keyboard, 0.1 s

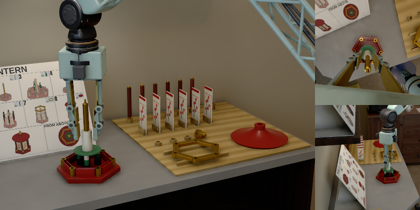R -207 544 1413, 0 100 0, 100 0 -8, 44. Camera 675, 0 31 95, 100 0 0

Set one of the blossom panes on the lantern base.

> r1 w2
